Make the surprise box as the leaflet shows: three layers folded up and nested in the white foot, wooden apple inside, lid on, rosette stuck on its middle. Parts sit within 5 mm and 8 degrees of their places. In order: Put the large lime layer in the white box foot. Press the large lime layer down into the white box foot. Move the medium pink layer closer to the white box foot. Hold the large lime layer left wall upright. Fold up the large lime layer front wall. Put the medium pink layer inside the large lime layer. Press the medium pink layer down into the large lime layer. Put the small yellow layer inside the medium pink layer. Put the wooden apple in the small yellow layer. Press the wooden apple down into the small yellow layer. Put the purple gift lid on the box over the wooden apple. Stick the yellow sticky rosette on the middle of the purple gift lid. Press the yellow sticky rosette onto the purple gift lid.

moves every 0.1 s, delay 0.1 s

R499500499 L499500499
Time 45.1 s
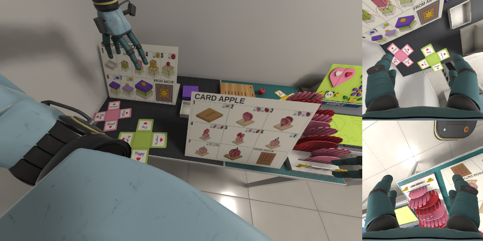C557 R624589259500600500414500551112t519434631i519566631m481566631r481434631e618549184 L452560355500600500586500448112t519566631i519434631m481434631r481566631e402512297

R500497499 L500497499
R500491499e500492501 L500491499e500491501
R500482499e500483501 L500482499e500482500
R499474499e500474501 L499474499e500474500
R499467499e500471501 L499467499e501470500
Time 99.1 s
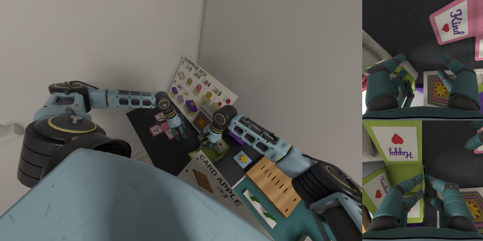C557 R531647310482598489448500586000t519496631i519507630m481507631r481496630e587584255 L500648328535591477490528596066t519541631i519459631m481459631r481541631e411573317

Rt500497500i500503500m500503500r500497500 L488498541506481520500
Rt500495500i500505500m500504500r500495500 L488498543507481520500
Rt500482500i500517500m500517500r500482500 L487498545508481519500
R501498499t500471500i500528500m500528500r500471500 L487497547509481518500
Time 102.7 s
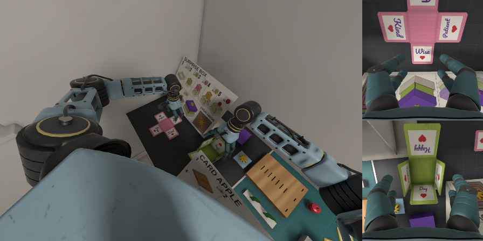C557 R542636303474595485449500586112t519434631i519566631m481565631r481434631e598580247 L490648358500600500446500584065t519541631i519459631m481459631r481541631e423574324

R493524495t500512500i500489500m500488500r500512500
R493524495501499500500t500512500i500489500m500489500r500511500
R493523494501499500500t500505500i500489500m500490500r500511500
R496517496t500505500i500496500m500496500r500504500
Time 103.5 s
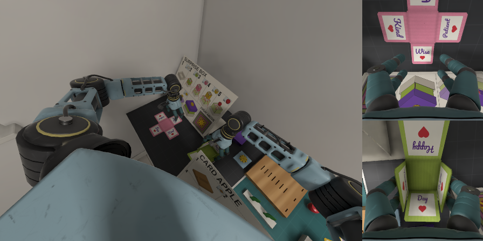C557 R539648302475595485448500585080t519453631i519548631m481548631r481452631e595585247 L490648358500600500446500584065t519541631i519459631m481459631r481541631e423574324

Rt500526497i500461493m500461492r500539493
Rt500492500i500510499m500512499r500489499
Ri500524501m500527500r500474500
Ri500527502m500533500r500468500
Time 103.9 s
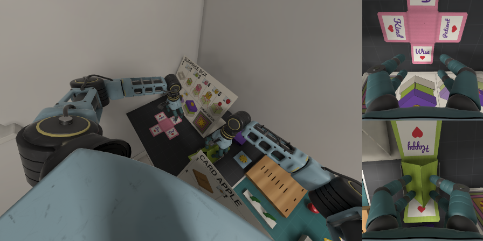C557 R539648302475595485448500585046t519466631i519528630m481529631r481471631e595585247 L490648358500600500446500584065t519541631i519459631m481459631r481541631e423574324

Ri500512500m500512500r500487500
Rm500501500r500499500
Rm500496501r500504501
hold
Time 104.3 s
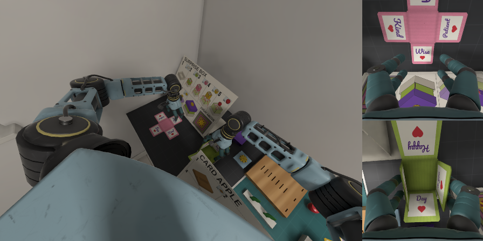C557 R539648302475595485448500585076t519454631i519546631m481548631r481451631e595585247 L490648358500600500446500584065t519541631i519459631m481459631r481541631e423574324

Rt500497500i500502500m500501500r500499500
Rt500485500i500514500m500514500r500486500 L500499488499503500500
Rt500482501i500520500m500520500r500481500 L501500474497508500500
Rt500485500m500516500 L501500456495516500500
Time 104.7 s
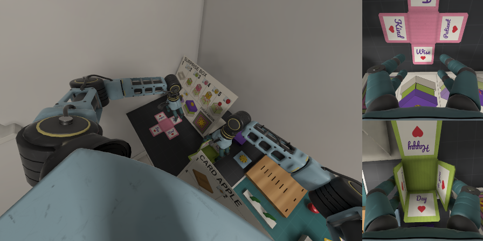C557 R539648302475595485448500585093t519445632i519553632m481554632r481446632e595585246 L490648356500600499447501585065t519541631i519459631m481459631r481541631e423574324

L501501442492523500500
L501501435490528499500
Rr500499500 L502502432489531498500
L503503437489530498500
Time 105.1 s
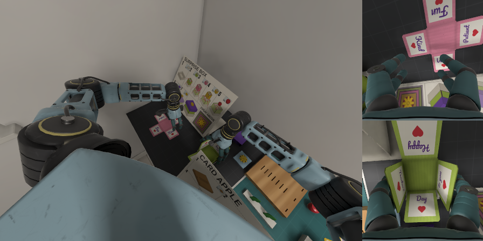C557 R539648302475595485448500585112t519434631i519566631m481566631r481434631e595585247 L490648339499600491469508595065t519541631i519459631m481459631r481541631e420574323

L505505442489528497500
L507507449491524497500
L509508454492520497500
L510509458494515498500
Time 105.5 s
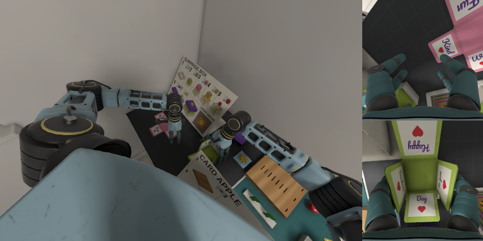C557 R539648302475595485448500585112t519434631i519567631m481566631r481434631e595585247 L492650320498598481500519598065t519541631i519459631m481459631r481541631e419576322

L512510459495511498500
L512511461497507499500
L512510464498504499500
R502493500 L509508473
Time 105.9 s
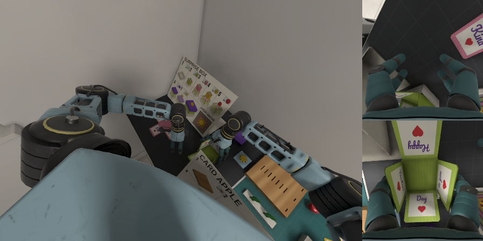C557 R539648302475595485448500585112t519434631i519567631m481566631r481434631e595585247 L495654308497597476512524596065t519541631i519459631m481459631r481541631e423580321

R504484501 L505504484
R506476503
R508472503
R508471503
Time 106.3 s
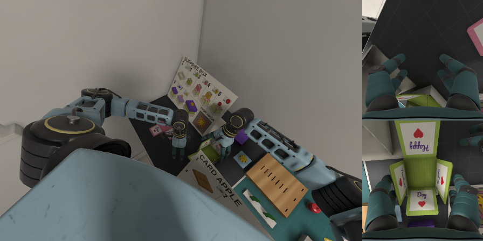C557 R540643303475596485448500585112t519434631i519566631m481566631r481434631e596584247 L497655302497597476513524596065t519541631i519459631m481459631r481541631e425583321

R507472503
R505478502
R503487501
hold
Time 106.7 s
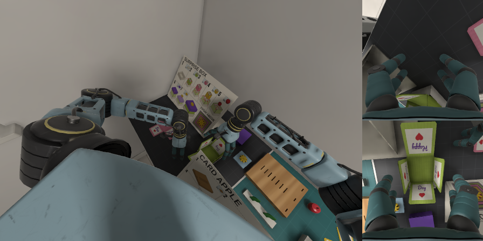C557 R542634304475596485448500585112t519434631i519566631m481566631r481434631e598581247 L497655302497597476513524596065t519541631i519459631m481459631r481541631e425583321

hold
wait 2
Rt500509503i500495502m500495502r500504502
Rt500534509i500484506m500480507r500520507
Rt500561505i500466509m500461509r500538509
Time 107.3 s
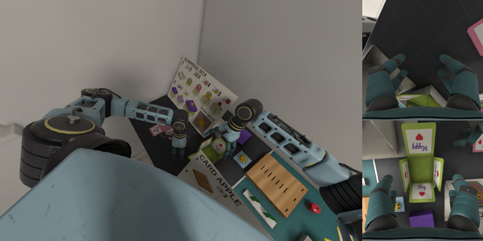C557 R542634304475595485448500585112t519436632i519566631m481566632r481435632e598580248 L497655302497597476513524596065t519541631i519459631m481459631r481541631e425583321

Rt500578490i500452507m500451506r500548506
Rt500569477i500462504m500465503r500535503
Rt500540481m500482500r500519500
Rt500519487i500490499m500493499
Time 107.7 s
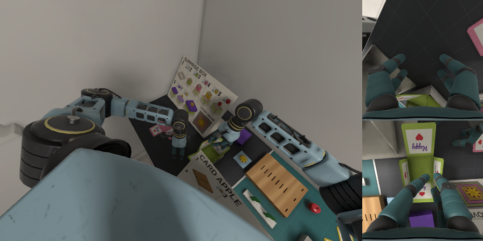C557 R542634304475595485448500585000t519516631i519526641m481522641r481478641e598580248 L497655302497597476513524596065t519541631i519459631m481459631r481541631e425583321

Rt500513490i500489500m500493499r500507499
Rt500512490 Lt500503500i500498500m500498500r500502500
Ri500487500 L499498497499497502500t500512500i500488500m500488500r500512500
Rt500512489i500488500 L498496494498493505500
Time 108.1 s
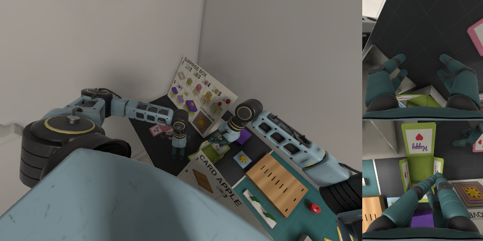C557 R542634304475595485448500585000t519521628i519532641m481513640r481487640e598580248 L497655302497597476513524596066t519541631i519459631m481459631r481541631e425583321

Ri500490500 L497494492497489507500
Rt500514487 L497493492497487509500
R509501503500499501500t500512488 L497493492497487509500
R522504510500497502500i500485499 L498494493497487510500
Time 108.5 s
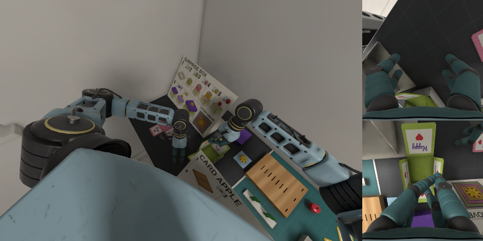C557 R542634304475595485448500585000t519519628i519531641m481511640r481489640e598580248 L496654301494596473502527596088t519552631i519448631m481447631r481552631e426583321

R539507519500494503500i500492500 L498494493497487510500
R552511525500492504500 L498495493497487510500
R556512527500492503500t500512490i500492500 L497495493497487510500e508500503
R552512526500494502500i500492500 L497495493497487511500
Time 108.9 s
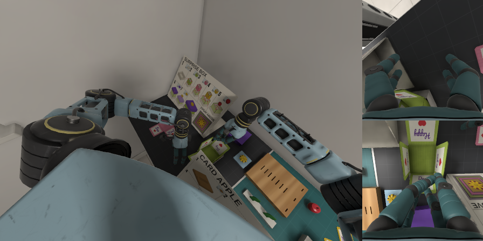C557 R552636309472595483443499582000t519519626i519532641m481511640r481489640e598579248 L495652299488594468485530594089t519553631i519447631m481447631r481553631e428584321

R539517518t500511491 L497494493498488511500
R523525509t500510491 L498494493498488511500
R508532501i500493500 L500494494498489510500
R497536496t500510492 L503494494498489510500
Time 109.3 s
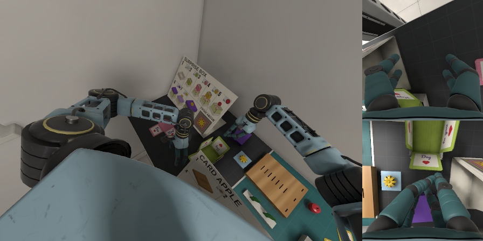C557 R566641316471594481439498579000t519519626i519531641m481511640r481489640e595578251 L494650296481591463468529590089t519553631i519447631m481447631r481553631e430584322

R491536493t500509492i500494499 L507495496499492507500
R488534491i500494499 L509497498500495505500
R487527490i500494499e495509498 L508499500500498502500
R488518490t500509493
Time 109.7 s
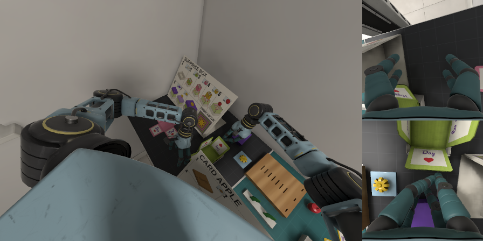C557 R565652315471594481439498579000t519519626i519532641m481511640r481489640e592583251 L495649295477589460457528586089t519553631i519447631m481447631r481553631e433586322

R488509491t500508493i500493498
R488504491i500492498
R487501491i500490498 L500499499
R487500491i500491499
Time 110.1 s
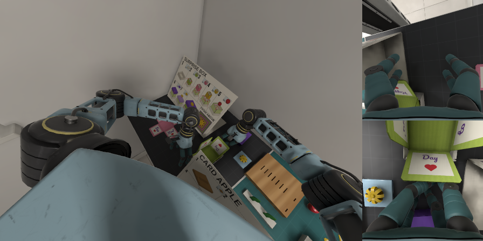C557 R561658312472594481439498579000t519521624i519531640m481511640r481489640e591585250 L497648295477588460456527585089t519553631i519447631m481447631r481553631e435586322

R490500492t500506495i500491499
Ri500490499
Ri500491500
hold
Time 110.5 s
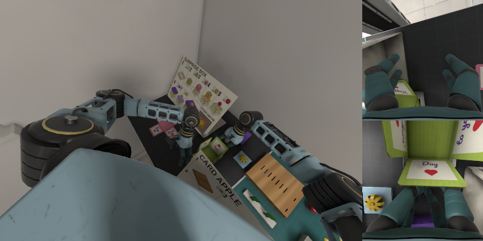C557 R557658310472594481439498579000t519521624i519531639m481511640r481489640e592585249 L497648296477589460456527585089t519553631i519447631m481447631r481553631e435586323

hold
Ri500491500
hold
hold
Ri500491499 L499500499
hold
hold
L500500499
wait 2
L503500501
Rt500506494i500491500 L505500503
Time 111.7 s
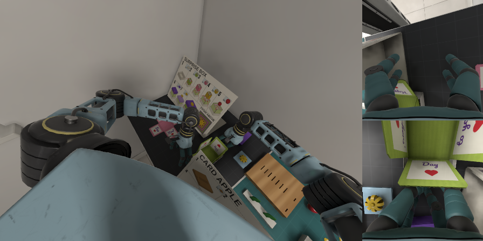C557 R557658310472594481439498579000t519521624i519531639m481511640r481489640e592586249 L497649296477589460456527585089t519553631i519447631m481447631r481553631e435586323

L507500504
Ri500490500 L507500504
Ri500488499 L506500503
Ri500486499 L506501503
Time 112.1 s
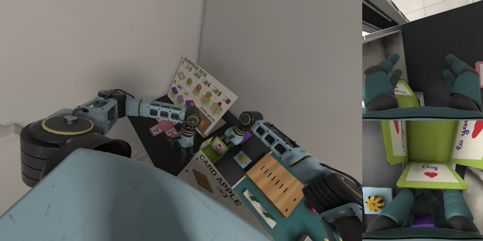C557 R557658310472594481439498579000t519521623i519531640m481511640r481489640e592585249 L499649297477588460456528585089t519553631i519447631m481447631r481553631e436586323

Rt500507495i500484498 L506501503
Ri500482498 L506501503
Ri500481497 L506501503m500501501
Ri500479497 L506501502
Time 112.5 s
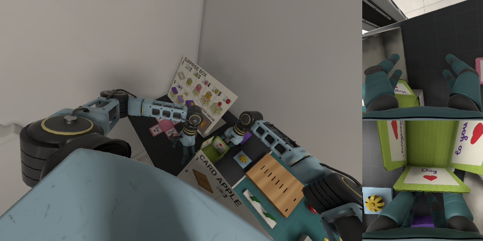C557 R557658310472594481439498579000t519520624i519529640m481511640r481489640e592585249 L501649298477588460456528585089t519553631i519447631m481447631r481553631e438587323

Rt500507494i500482498 L506501502
Ri500491500 L506501503
Rt500507493i500493500
Ri500493500 Lm500502500
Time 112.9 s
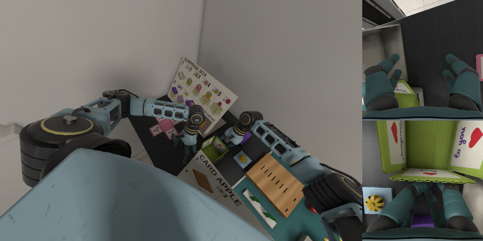C557 R557658310472594481439498580000t519520625i519529640m481511640r481489640e592585249 L502649299477588459456528586089t519553631i519447631m481446631r481553631e440587323

Ri500493500
Rt500507494
Ri500491500
Ri500489499 Lm500503500
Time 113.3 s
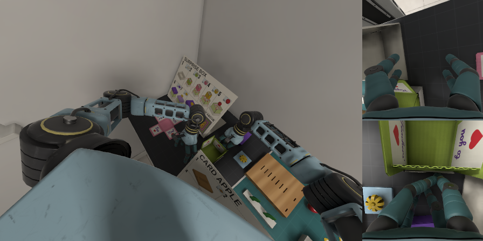C557 R557658310472594481440498580000t519520624i519530640m481511640r481489640e592585249 L503649300477588459456528586089t519553631i519447631m481446631r481553631e440587323

Ri500487499
Ri500485498
R501493500t500507495i500483497 L496500499
R505481503i500490499 L487500498
R506464505501500499500t500508494i500493499 L479500504
R503447504502501496500 L474498516
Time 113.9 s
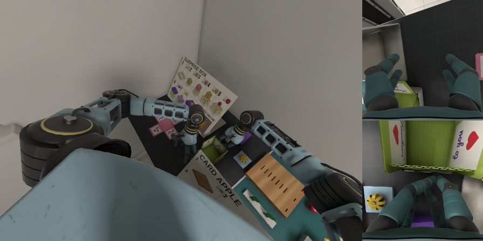C557 R558657310472594481439498580000t519520624i519528640m481511640r481489640e593585249 L502649300477589460456528586089t519553631i519447631m481447631r481553631e439587323

R497438500505501492500i500493500 L472496532503499499500t500489500i500511500m500511500r500488500
R490437495508502487500 L470495548507498497500t500496501i500507501m500507501r500493501
R479449488511502483500 L474495559512496495500t500485500i500524499m500525499r500476499
R465467479512503481500t500506495i500491499e507486501 L481495565516495494500t500497500i500504500m500504500r500496500
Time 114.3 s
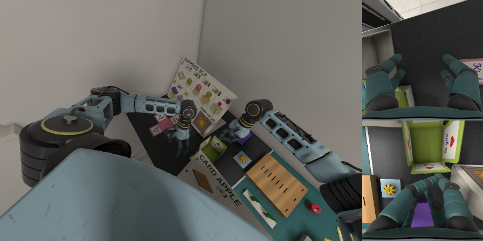C557 R558639311479597486440498580000t519521623i519531640m481510640r481489640e598579248 L493649308479590462455526586076t519546632i519453632m481455631r481546632e430582323

R457486473511502483500 L489496569519494492500t500498499i500501499r500499499
R456501471507502488500 L496497570520493491500t500501499
R462510474504501494500 L500498571520493491500
R471517479 L502498570519494491500
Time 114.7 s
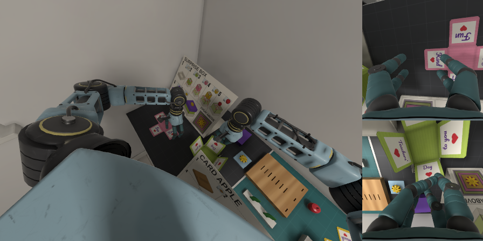C557 R547631305498600499442500582000t519521623i519531639m481510640r481489640e600576249 L489648330488597478452514586066t519542631i519460631m481460631r481540631e424576323

R481517485t500506496i500491499 L502498565517495492500
R490512491 L502498554514496494500
L502499538509497496500
L502499521
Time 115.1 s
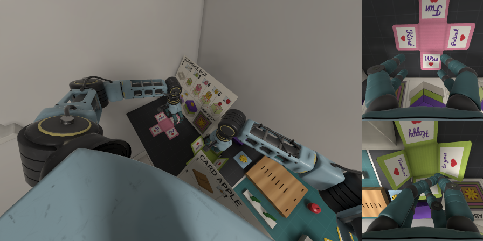C557 R539636299500600500443500582000t519522624i519531639m481510640r481489640e597579249 L489648352498600495447503585066t519541631i519459631m481459631r481541631e423574324

L501499508503499499500
Rt500505495
Ri500491500
hold
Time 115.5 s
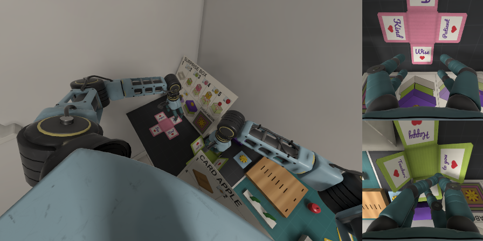C557 R539637299500600500443500582000t519522624i519531639m481510640r481489640e597579249 L490648358500600499446500584066t519541631i519459631m481459631r481541631e423574324

hold
Rt500506496
hold
L502499498
hold
Ri500490499
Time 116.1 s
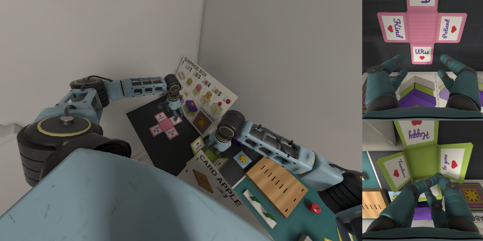C557 R539637299500600500443500582000t519522624i519532639m481510640r481489640e597579249 L490648358500600500445500584066t519541631i519459631m481459631r481541631e423574324

hold
hold
R497503499500487500500
R493507499500475500500i500490499
